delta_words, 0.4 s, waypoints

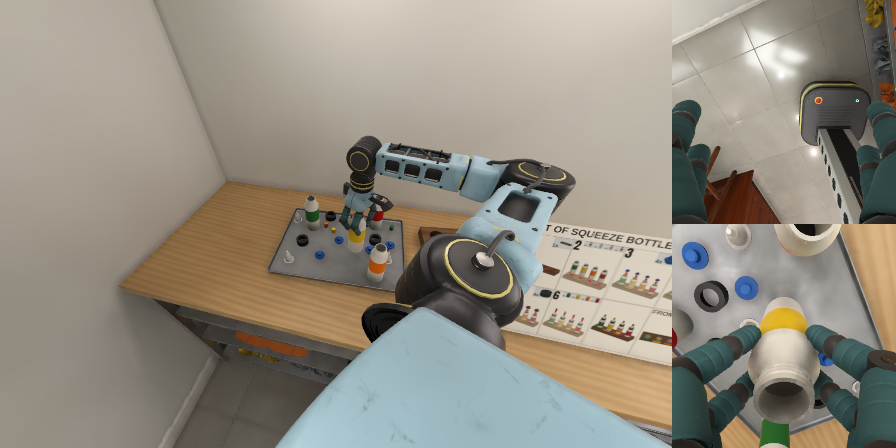R 65 462 470, 0 100 0, -64 0 -77, 29, tips 19 -23 130, 19 22 131, -19 24 131, -19 -23 131. L -526 359 -127, 0 100 0, 58 0 81, 112, tips 19 66 131, 19 -66 131, -19 -66 131, -19 66 131. Base. Head -54 44. Camera 624, 0 70 72, 100 0 0

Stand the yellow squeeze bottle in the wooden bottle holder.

R right 157 up 11 away 23 cw 18 close 15t500509497i500484494m500483494r500516494 L right 0 tipaway 0 B500500500 E501500
